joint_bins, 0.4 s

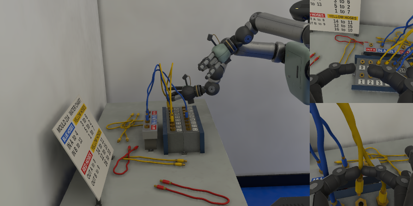R joints 102 4 -112 83 -65 -63 -95, 766 -8 190, 97 -14 -21, -14 -99 0, 0, tips 0 -11 130, 23 77 145, 0 7 133, -23 77 145. L joints 145 49 -112 117 -71 -10 -113, 623 240 383, 82 0 -58, 1 -100 0, 17, tips 0 18 129, 23 -102 129, 0 -16 130, -23 -103 129. Torso joints 620. Base. Camera 772 1802 726, 3 -95 -30, -100 -1 -5

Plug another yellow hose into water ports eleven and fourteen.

126 129 130 131 123 125 132 0 128 133 124 128 128 128 128 122 120 128 128 128 128 128 128 128 128 128 128 35 128 128 128 128 128 128 128 128 128 128 128 128 128 128 128 128
